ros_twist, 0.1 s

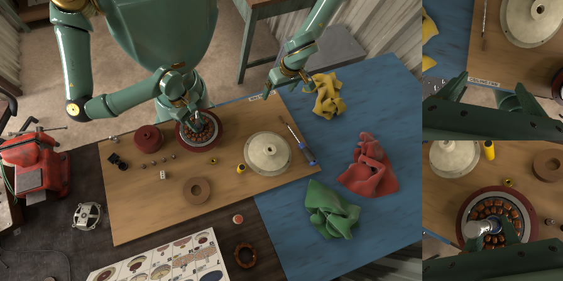R 424 -5 97, 42 28 -86, 56 -83 0, 34. L 427 304 163, -1 0 -100, 0 -100 0, 94. Base. Camera 770 -78 801, -36 13 -93, 34 94 0

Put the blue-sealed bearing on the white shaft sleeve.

right_twist: {linear: {x: 0.000, y: 0.000, z: 0.000}, angular: {x: 0.00, y: 0.00, z: 0.00}}
right_gripper: {position: 0.031}
left_twist: {linear: {x: 0.000, y: 0.000, z: 0.000}, angular: {x: 0.00, y: 0.00, z: 0.00}}
left_gripper: {position: 0.094}
cmd_vel: {linear: {x: 0.000, y: 0.000}, angular: {z: 0.00}}
